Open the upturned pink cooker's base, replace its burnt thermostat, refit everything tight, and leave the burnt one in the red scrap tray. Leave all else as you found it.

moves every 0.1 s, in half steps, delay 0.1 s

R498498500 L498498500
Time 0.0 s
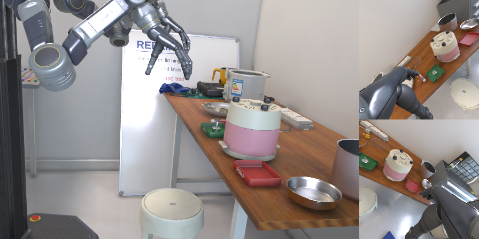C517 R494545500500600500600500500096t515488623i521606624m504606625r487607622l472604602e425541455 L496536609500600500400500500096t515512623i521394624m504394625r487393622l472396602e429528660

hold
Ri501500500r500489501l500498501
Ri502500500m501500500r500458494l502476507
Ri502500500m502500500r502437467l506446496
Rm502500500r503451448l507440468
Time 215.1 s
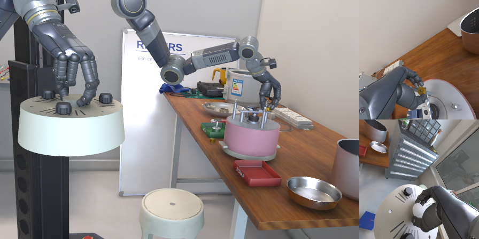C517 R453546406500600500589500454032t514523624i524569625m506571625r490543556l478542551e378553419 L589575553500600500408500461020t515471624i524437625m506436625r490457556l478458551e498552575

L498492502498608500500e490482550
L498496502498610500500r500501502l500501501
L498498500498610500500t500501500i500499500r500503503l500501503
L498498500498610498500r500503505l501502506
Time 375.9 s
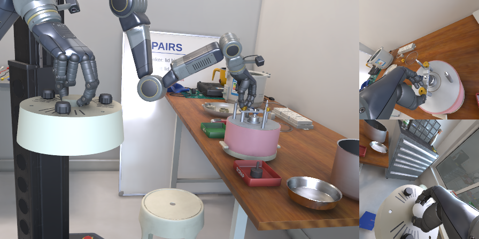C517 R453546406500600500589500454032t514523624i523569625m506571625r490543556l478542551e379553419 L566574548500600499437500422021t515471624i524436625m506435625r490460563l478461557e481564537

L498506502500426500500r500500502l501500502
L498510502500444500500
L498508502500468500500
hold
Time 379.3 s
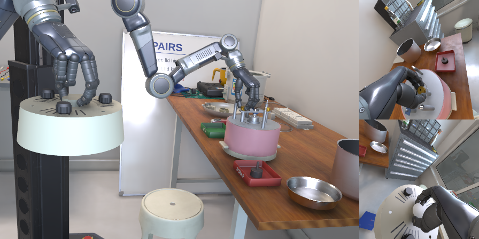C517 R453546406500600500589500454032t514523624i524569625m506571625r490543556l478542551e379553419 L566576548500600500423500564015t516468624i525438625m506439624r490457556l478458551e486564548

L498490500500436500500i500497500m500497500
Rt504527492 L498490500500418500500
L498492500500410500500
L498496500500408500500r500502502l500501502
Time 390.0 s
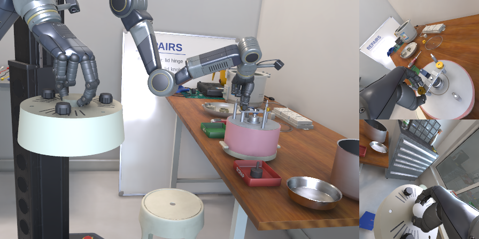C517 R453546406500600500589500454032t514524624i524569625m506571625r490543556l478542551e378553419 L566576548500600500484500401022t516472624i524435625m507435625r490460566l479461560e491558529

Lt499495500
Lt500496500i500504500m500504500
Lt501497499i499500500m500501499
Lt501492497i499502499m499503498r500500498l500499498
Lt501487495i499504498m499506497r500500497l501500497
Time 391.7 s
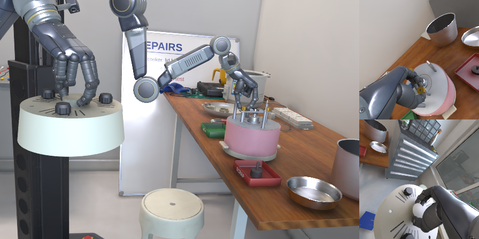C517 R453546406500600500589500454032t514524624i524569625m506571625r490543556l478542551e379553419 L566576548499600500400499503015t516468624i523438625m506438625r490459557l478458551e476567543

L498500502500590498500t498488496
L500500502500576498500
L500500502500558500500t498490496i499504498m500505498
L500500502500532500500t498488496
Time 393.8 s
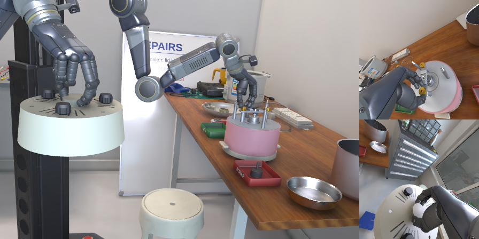C517 R453546406500600500589500454032t514524624i524569625m506571625r490543556l478542551e379553419 L566574548500600500425500434020t515471624i524436625m506435625r490459561l479460555e479566538

L498500502500410500500
L498506502500424500500l500500502
L498510502500444500500r500499501
L498508502500470500500r500499501
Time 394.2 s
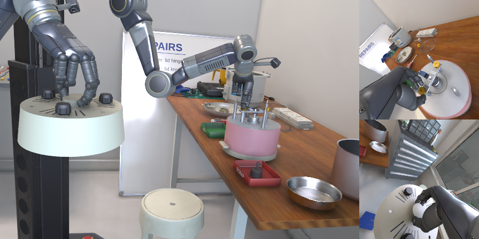C517 R453546406500600500589500454032t514524624i524569625m506571625r490543556l478542551e379553419 L566575548500600500476500403022t515472624i524435625m506435625r490461565l478460559e489560530

Lr500499501l501500501
hold
Rt504527491m500486495
Lt500497500i500504500m501503500
Lt500496500m501504500
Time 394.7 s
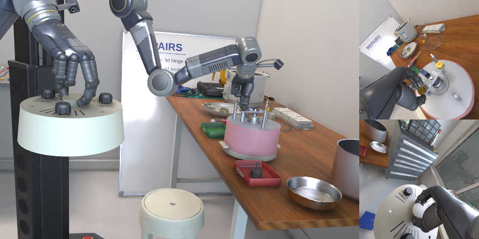C517 R453546406500600500589500454032t515524624i524569625m506571625r490543556l478542551e378553419 L566576548500600500484500401022t515472624i524435625m506435625r490460566l479460560e491558529

Lt500496500i500504500
Lt500498500i499501500m499500500
Lt500493498i499503499m499502499r500500498l500500498
Lt501488496i499505498m499505498r500500497
L498500502500504500500t501489497r500500497l500500497
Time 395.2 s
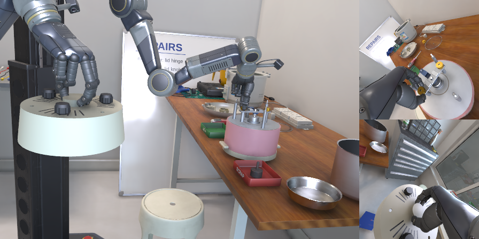C517 R453546406500600500589500454032t515524624i524569625m506571625r490543556l478542551e379553419 L566576548500600500484500401017t515470624i523438625m506437625r490460565l479460559e491558529

L498500502500522500500t500491498r500500497
L498500500500546500500r500500497l501499498
L498500502500570500500r500500497l501499498
L496500503500584500500r500500497l500499498
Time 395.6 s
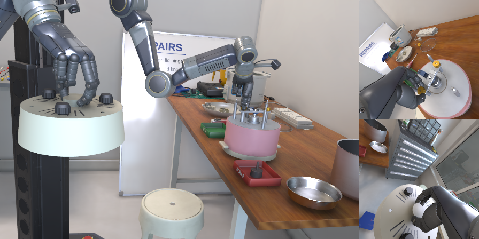C517 R453546406500600500589500454032t515524624i524569625m506571625r490543556l478542551e378553419 L566576547500600500467500406015t516468624i524439625m506438625r490460561l479460556e487560531

L496500503500590500500
L498500502500592500500t500489497i499506499m500505498r500499497l500500498
L498500502500592500500t500488496i499507498m500506498l500499498
Rt502527491 L499500504498592500500t500487496
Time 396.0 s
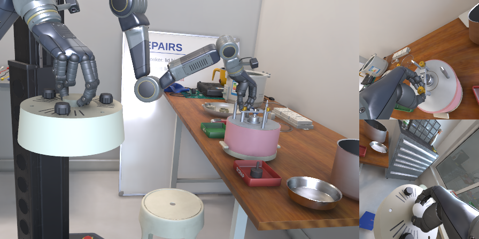C517 R453546406500600500589500454032t515524624i524569625m506571625r490543556l478542551e379553419 L566576547500600500421500439015t516468624i524438625m506438625r490460559l479459554e478566539

L499500504498592500500r499499499l500499498
L499500504500592498500
L499500504500594498500r499498499
L499500504500590500500
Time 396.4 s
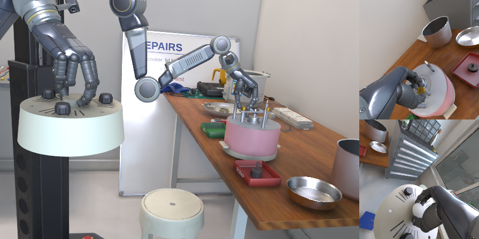C517 R453546406500600500589500454032t515524624i524569625m506571625r490543556l478542551e379553419 L566576548500600500401500512014t516468624i524439625m506438625r490458556l478458551e477567544

L501500504498576500500
L501500504498556500500
L500500502500530500500
L500500502500510502500t498487496
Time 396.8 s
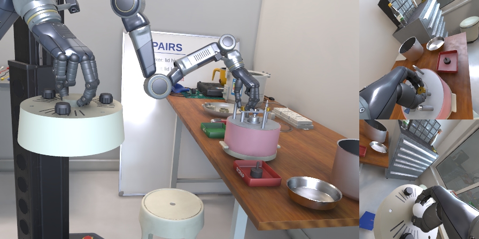C517 R453546406500600500589500454032t515524624i524569625m506571625r490543556l478542551e379553419 L566576548500600500422501563015t516468624i524439625m506438625r490457556l478458551e486564547

hold
hold
L500500502500496500500t499490497i499505499m500504498
L500500502500490500500t500497499i500502499m500501499
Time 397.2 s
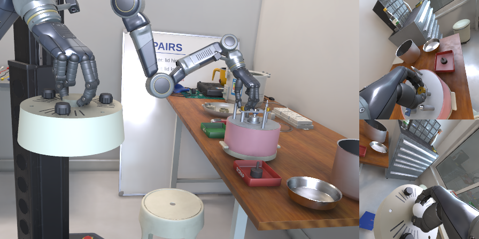C517 R453546406500600500589500454032t515524624i524569625m506571625r490543556l478542551e379553419 L566576548500600500425500567015t516468624i524439625m506438625r490457556l478458551e487564547

L500498502500474500500t500501500i500499500m500499500
L500494502500456502500t500502500i500497500m500498500
L500492502500434502500m500498500
L498490500500418500500
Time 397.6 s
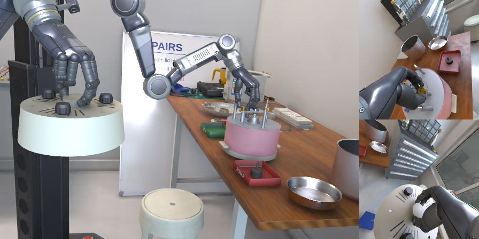C517 R453546406500600500589500454032t515524624i524569625m506571625r490543556l478542551e379553419 L566575548500600500414500552018t515471624i524438625m506437625r490457556l478458551e484565546

L496492499500410500500
L498496500500408500500i500499500r500502502l500501502
L500498500500408500500t500501500r500501504l500501503
L500500500500408500500i500499500m500499500r501503504l501502506
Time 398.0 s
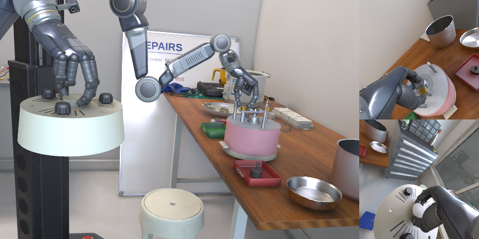C517 R453546406500600500589500454032t515524624i524569625m506571625r490543556l478542551e379553419 L566574548500600500401500489020t516471624i524436625m506436625r490458556l478458551e477567542

L500500502500406500500r500501506l501501503
L500500502500406500500r500500504l501502503
L498498500500408500500r500500504l501501503
L498500502502410502500
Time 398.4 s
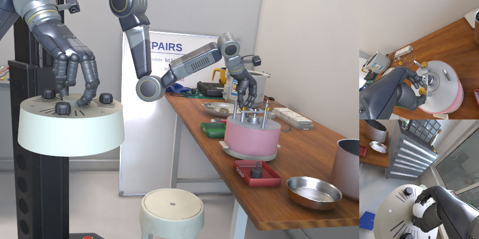C517 R453546406500600500589500454032t515524624i524569625m506571625r490543556l478542551e379553419 L566574548500600499431499428022t515472624i524435625m506435625r490460563l479460556e481564536

L498506502502424502500r500500502l500500502
L500510502500444500500
L498508502500470500500r500500501
L498502502500490500500
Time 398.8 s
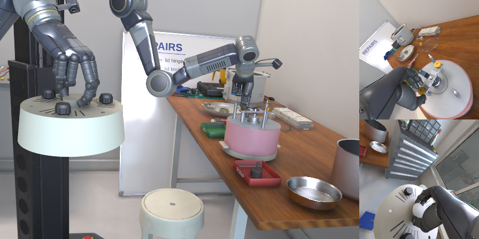C517 R453546406500600500589500454032t515524624i524569625m506571625r490543556l478542551e379553419 L566575547500600500480500402022t515472624i524435625m506435625r490460566l479461559e490558529

L498500502
Rt501527491
Lt500496500i500504500m500503500
Lt500495500
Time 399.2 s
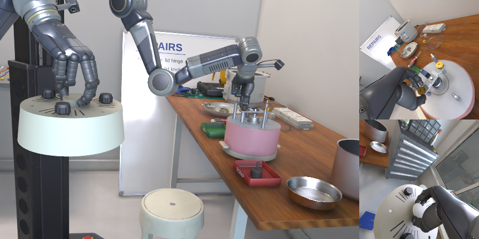C517 R453546406500600500589500454032t515524624i524569625m506571625r490543556l478542551e378553419 L566576548500600500485500401022t515472624i524435625m506435625r490460566l479461559e491558528

Li500504500m500504500
Lt500497499i499501500m501500500
Lt500492498i499503499m500502499r500500498l500500498
Lt501487496i499506498m500504498r500500497l501500497
L498500502500504500500t501486496m500505498r500500497
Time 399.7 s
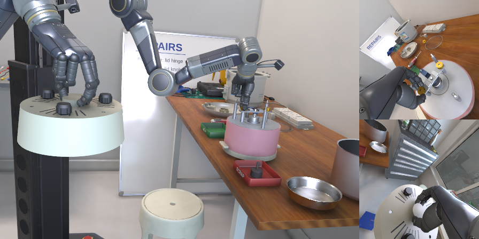C517 R453546406500600500589500454031t514524624i524569625m506571625r490543556l478542551e378553419 L566576548500600500485500401017t515469624i524438626m506437625r490460566l478461559e491558528

L498500502500524500500t501486496i499507498m500506498r500500497l501499497
L498498502498546500500r500500497
L498500502498568500500r500500497l500500498
Rt504527492i497487497 L498500502500586498500r500500497l500500498
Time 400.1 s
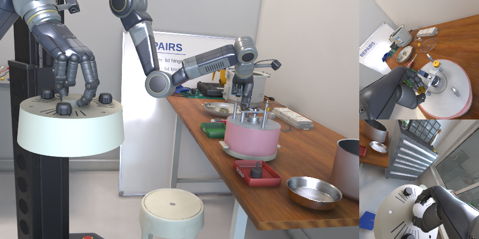C517 R453546406500600500589500454031t514524624i524569625m506571625r490543556l478542551e378553419 L566576547499600500468500405015t516468624i524438625m506438624r490460561l479460555e488560531

L498500502500592498500
L498500502500592500500r500499497l500499498
L498500502500592500500
L498500502500592500500
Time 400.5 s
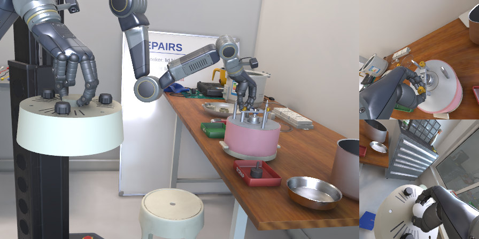C517 R453546406500600500589500454032t514524624i523570625m506571625r490543556l478542551e379553419 L566576548500600500416500446015t517468624i524438625m506439624r490460558l479460553e478566539

L498500502500592500500i499507498r499499499l500499499
L498500502498594500500
L498500502498594500500
L498500502500590498500t499487496r500498499
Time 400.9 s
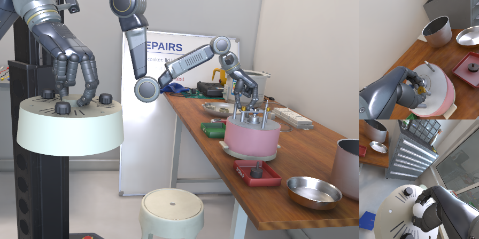C517 R453546406500600500589500454032t514524624i523570625m506571625r490543556l478542551e379553419 L566576548499600500401499512014t517468624i524439625m506439624r490459557l478459551e477567544

L498500502500576498500
L498500502500556500500
L500500502500532500500
hold
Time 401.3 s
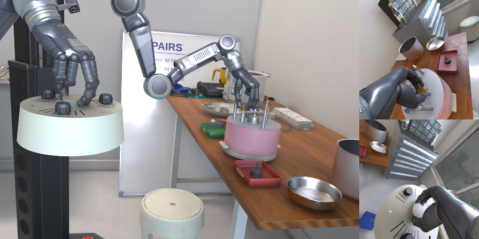C517 R453546406500600500589500454032t514524624i523570625m506571625r490543556l478542551e379553419 L566576548500600500422500563014t517468624i524438625m506439624r490457556l478459551e486564547

hold
L500500500500496500500t498490497i499505498m500503499
L500500500500488502500t499497499i500502499m500501499
L500496500500474502500t500501500i500499500m500499500
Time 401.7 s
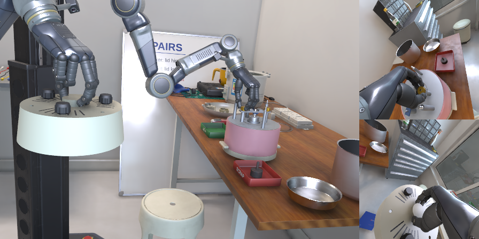C517 R453546406500600500589500454032t514524624i523570625m506571625r490543556l478542551e379553419 L566576548500600500425500566014t517468624i524439625m506439624r490457556l478459551e487564547

L500494502500458500500t500502500i500498500m500498500
L500492502500436500500i500497500m500498500
L498490500500418500500i500498500
L496492499500410500500t501500500
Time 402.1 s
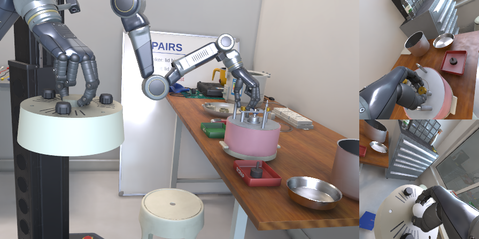C517 R453546406500600500589500454032t514524624i523570625m506571625r490543556l478542551e379553419 L566575548499600500408499539020t516471625i524436625m506437624r490457556l478459551e482566545

L498496498500410500500i500499500r500501501l500500501
L500498500500410500500t499500500r500502504l500500503
L500500502502408500500t499500500i499500500m500499501r500501503l500501503
L500500502502408500500t499500500r500501506l501502505
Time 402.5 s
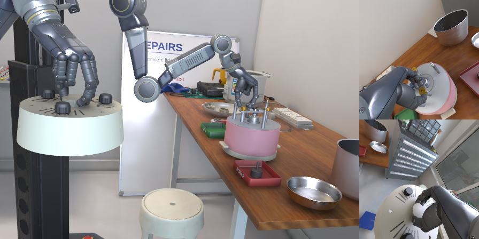C517 R453546406500600500589500454032t514524624i523570625m506571625r490543556l478542551e379553419 L566574548499600499404499473021t517471624i524435625m506436624r490458557l478459552e477567541

L498498502500408500500l501502504
L498498500500408500500t499500500r500500504l500500503
L500500500500412500500r500500502l500500502
Rt502527491 L500506502500426500500r500500502
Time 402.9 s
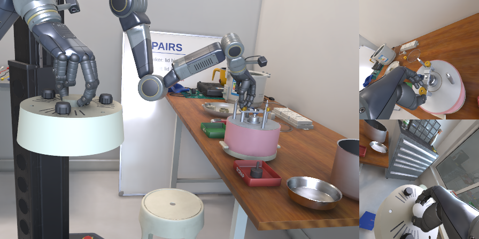C517 R453546406500600500589500454032t514524624i523570625m506571625r490543556l478542551e379553419 L566574548500600499443500418022t516472624i524435625m506435625r490459563l478461557e483563534

L499510504500444500500
L498508502500470500500r500501501l501500501
Lr500501501
hold
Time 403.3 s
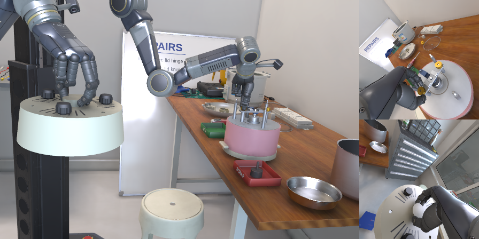C517 R453546406500600500589500454032t514524624i523570625m506571625r490543556l478542551e379553419 L566576548500600500482500402022t515472624i523435625m506435625r490459565l478461559e490558529

L498498502500500500500
Lt500495500i500504500m500504500
Lm500505500
Lt500495499i500501500m500502499
Lt502480493i499507497m500509496r500500498l500500498
